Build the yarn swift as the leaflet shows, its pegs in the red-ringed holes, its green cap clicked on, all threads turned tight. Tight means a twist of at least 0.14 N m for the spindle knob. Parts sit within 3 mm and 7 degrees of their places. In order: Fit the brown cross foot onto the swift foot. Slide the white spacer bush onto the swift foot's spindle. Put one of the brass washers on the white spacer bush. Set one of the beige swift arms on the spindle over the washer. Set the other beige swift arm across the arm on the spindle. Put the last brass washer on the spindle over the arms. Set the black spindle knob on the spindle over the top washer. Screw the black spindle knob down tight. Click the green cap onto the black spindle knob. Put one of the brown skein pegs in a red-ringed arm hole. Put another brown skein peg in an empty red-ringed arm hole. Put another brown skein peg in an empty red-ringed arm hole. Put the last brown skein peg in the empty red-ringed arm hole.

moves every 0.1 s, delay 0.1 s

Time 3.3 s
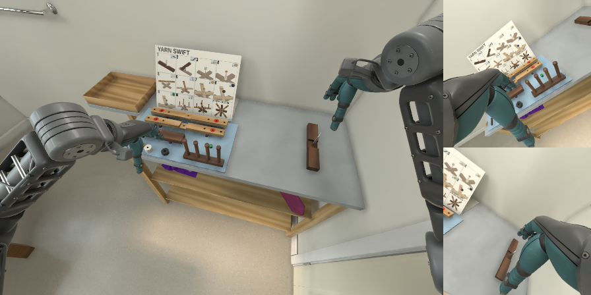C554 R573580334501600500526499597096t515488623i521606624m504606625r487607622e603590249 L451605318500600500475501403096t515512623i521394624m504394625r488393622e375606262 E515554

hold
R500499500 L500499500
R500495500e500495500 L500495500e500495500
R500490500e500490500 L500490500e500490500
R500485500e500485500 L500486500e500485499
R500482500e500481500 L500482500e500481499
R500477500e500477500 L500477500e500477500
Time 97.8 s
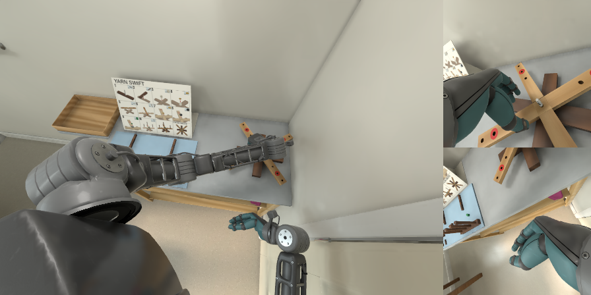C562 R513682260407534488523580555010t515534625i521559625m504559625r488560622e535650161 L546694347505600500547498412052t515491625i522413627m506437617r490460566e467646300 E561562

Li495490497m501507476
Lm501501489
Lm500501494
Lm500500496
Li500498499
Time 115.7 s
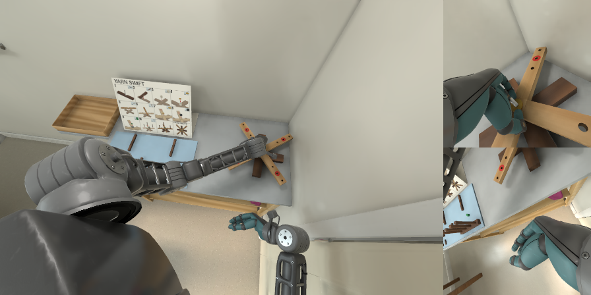C562 R513682260407534488523580555010t515534625i521559625m504559625r488560622e535650161 L555709352511599496468500405017t516476607i517432608m506455564r490458557e458650294 E561562

Lt501503500m500500506r500502507
L500499499i500499500m500500506r500501505
L500492500m500501505r500500504
L500483500t500499500
L500475501t500498500m500500502
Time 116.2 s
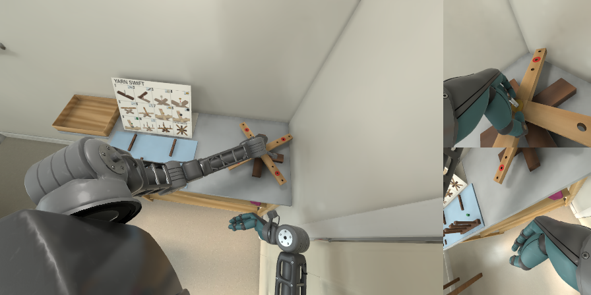C562 R513682260407534488523580555010t515534625i521559625m504559625r488560622e535650161 L555705352511599496468500405020t517478607i517430608m506457573r490460566e457650294 E561562

L500472500
L500476500
L500482500
L500490500
hold
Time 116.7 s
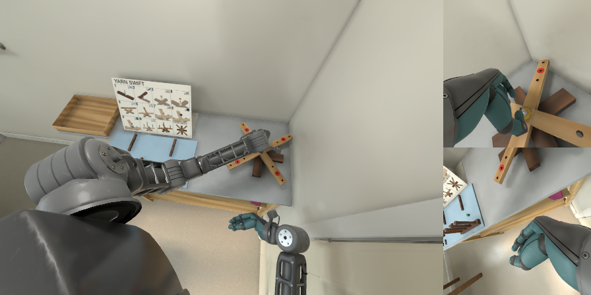C562 R513682260407534488523580555010t515534625i521559625m504559625r488560622e535650161 L555695352512599496468500405019t517477607i517430608m506456574r490460566e456650295 E561562

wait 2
Lt500500501i500499502m500500501
Lt501505508i500492510m499499511
Lt502518516i501479517m498491532
Lt499529515i505470513m499463546
Lt500528507i505476505m501441536
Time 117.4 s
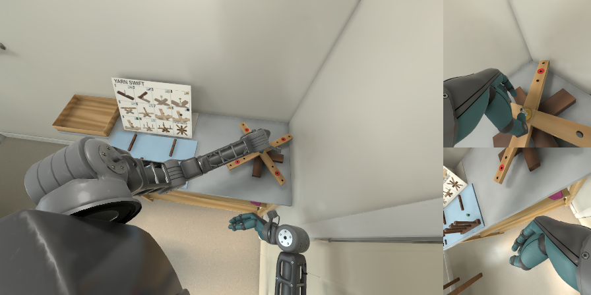C562 R513682260407534488523580555010t515534625i521559625m504559625r488560622e535650161 L555694352511599496468500405041t519489620i517413623m505453599r490460566e457650295 E561562

Lt498516500i506488499m502455516
Lt498507498i503496499m502473501
Lm500489499
Lm500494500
hold
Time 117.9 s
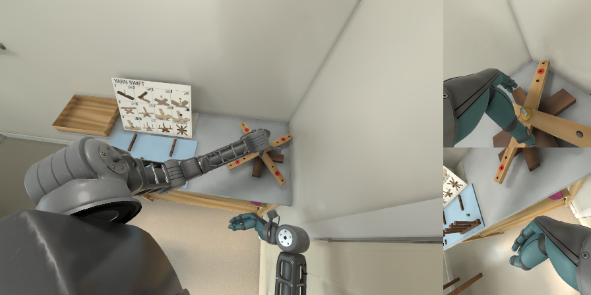C562 R513682260407534488523580555010t515534625i521559625m504559625r488560622e535650161 L555694352511599496468500405096t516511623i524394624m506395625r490460566e457650295 E561562

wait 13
L498500500t500498501i500502501m500501500
L487499499t500482502i500516501m500512500e487501502
L473499498i500515501
L458500497500500501500i500511500m500512500
L449500496t499490500i500511500m500512500
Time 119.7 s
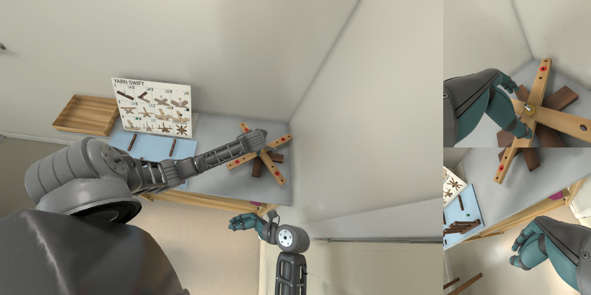C562 R513682260407534488523580555010t515534625i521559625m504559625r488560622e535650161 L547694351511599496468500405074t516496625i523409625m506405625r490460566e446651294 E561562

L444499496500500501500t499488500i500512500m500512500
L443499496500500502500t500494500i500511500m500512500
L443499496t500497500i500505500m500505500
L444499496t500498500i500503500m500505500e448487490
L443499496500500501500m500504500e448483489
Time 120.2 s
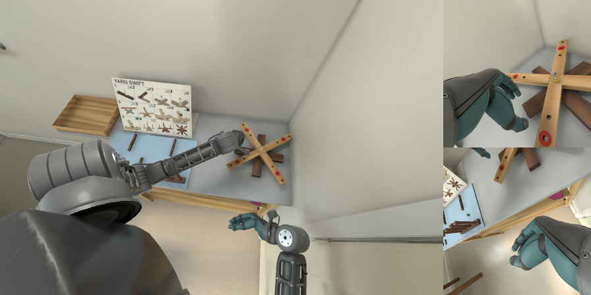C562 R513682260407534488523580555010t515534625i521559625m504559625r488560622e535650161 L520693350509600497468500405050t515486625i523422626m506420625r490460566e424649289 E561562

L443499496t500498499i500503499m500503499e451480487
L444499496500500502500t501490498i500506499m500505499r500500498e453477484
L444499496t500499500i500499500m500501500r500500501e455473482
L443499496m500499501r500500501e457470480
L443500496500500501500r500500501e459468479
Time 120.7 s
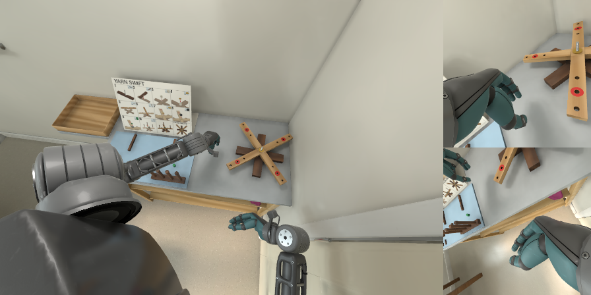C562 R513682260407534488523580555010t515534625i521559625m504559625r488560622e535650161 L487693347507600498468500405040t515480624i523425625m506425625r490460566e393635280 E561562

L443500496m500499500e463466478
L444499496501499502500e467463478
L444499496e474467471
L444499496500500501500e484475461
L444500495500500501500e492481455
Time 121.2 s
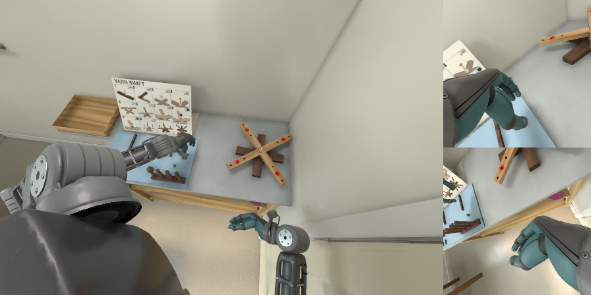C562 R513682260407534488522580555010t515534625i521559625m504559625r488560622e535650161 L460692345505600499468500405044t515483625i523423625m506424625r490460566e379620269 E561562

L444500494e493478460
L444503491501500501500e499482460
L445506487501500502500e509492453
L448511481e518500451
L451513478e521501455
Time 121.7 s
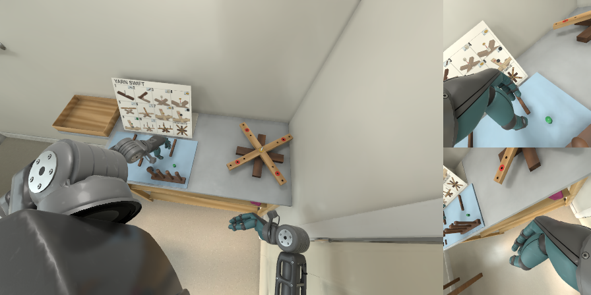C562 R513682260407534488522580555010t515534625i521559625m504559625r488560622e535650161 L430693341503600499468500405044t515483625i523423625m506424625r490460566e378610246 E561562

L452515476501500502500e521500461
L453517474e519500468
L454518473e517499474
L456516474500500501500e514499481
L465513479e509499487
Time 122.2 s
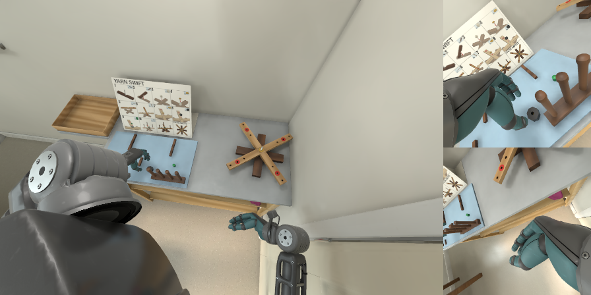C562 R513682260407534488523580555010t515534625i521559625m504559625r488560622e535650161 L404701328502600500468500405044t515483625i523423625m506424625r490460566e387610227 E561562

L475510484500501501500e505499492
L486505492e503500496
L495501498500500501500e501500499
hold
hold
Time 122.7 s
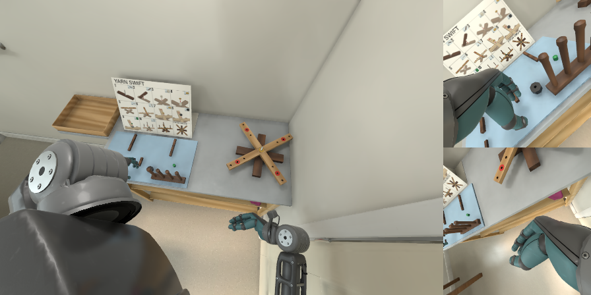C562 R513682260407534488523580555010t515534625i521559625m504559625r488560622e535650161 L392705321500600500468500405044t515483625i523423625m506424625r490460566e390610223 E561562

L509501504500501500500e497500504
L519501509500502500500e495501508
L528501514500503500500e493503512
L532501515500503500500e493505513
L528500514500502500500e493505513
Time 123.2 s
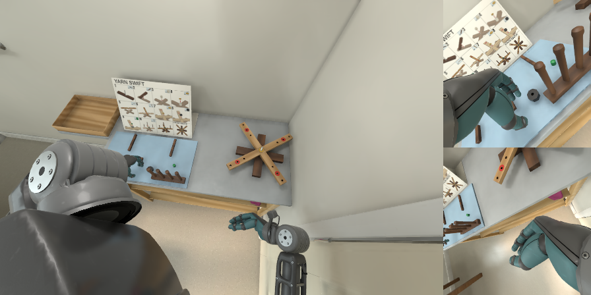C562 R513682260407534488523580555010t515534625i521559625m504559625r488560622e535650161 L401706325500600500465500406044t515483625i523423625m506424625r490460566e388611228 E561562

L520500510500501500500e495504511
L511500505500501500500e497502507
L504500502
hold
hold
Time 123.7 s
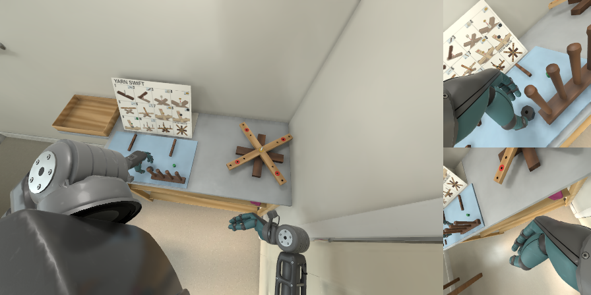C562 R513682260407534488523580555010t515534625i521559625m504559625r488560622e535650161 L408706329500600500463500407044t515483625i523423625m506424625r490460566e386612230 E561562

L500512500500502500500t500496500i500501500m500501500e491497511
L499524499500504500500t501491499i500503500m500503500r500500498e486497521
L499527499t500497500i500501500m500501500r500500499e490502520
L499523499500501500500t500502500i500501500r500500501e497506513
L501515499r500500501e500506507
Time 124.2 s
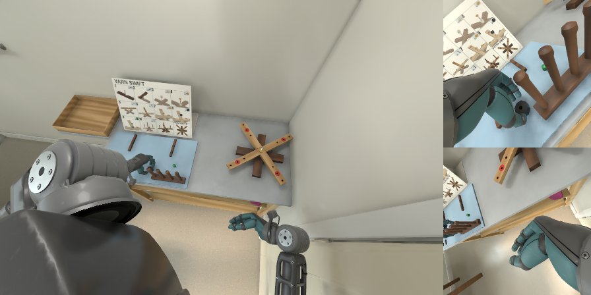C562 R513682260407534488523580555010t515534625i521559625m504559625r488560622e535650161 L408716329500600500460500408038t515478624i523425625m506425625r490460566e382613238 E561562

L500505500t500503500e500502502
Le500501500
hold
Lt500495500i500505500m500505500
hold
Lt500495500i500505500m500505500
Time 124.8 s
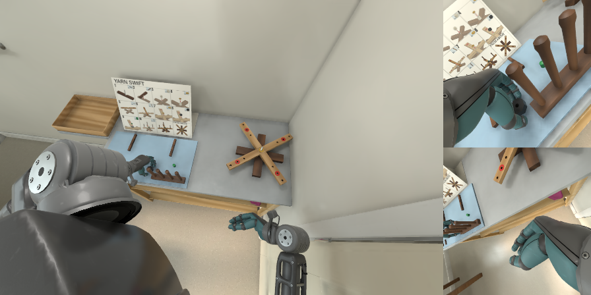C562 R513682260407534488523580555010t515534625i521559625m504559625r488560622e535650161 L408717329500600500460500408039t515480624i523427625m506426625r490460566e382613238 E561562

Lt500496500i500505500m500505500
Lt500496500i500505500m500505500
Lt500501500i500505500m500502500
Lt501485496i499506498m500506497r500500499
Lt503469489i498512496m500513495r500500497
